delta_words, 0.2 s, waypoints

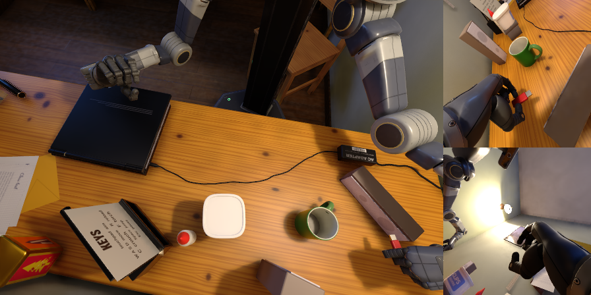R -190 407 322, 61 0 -79, 32 -91 26, 10, tips 17 29 106, 18 64 108, 6 43 74, -10 40 66, -22 39 60. L 443 542 -42, 10 99 1, 99 -10 7, 6, tips 18 -32 107, 19 -60 109, 7 -45 63, -10 -42 56, -22 -41 51. Base. Camera 631, 3 92 39, 100 -3 0

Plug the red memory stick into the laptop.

R right 0 tipaway 0 open 1t500500500i500500500m500500499r500500500l500500500 L left 1 up 7 tipaway 0 close 6t501491495i502511494m500501501r500500500l500500500 B500500500
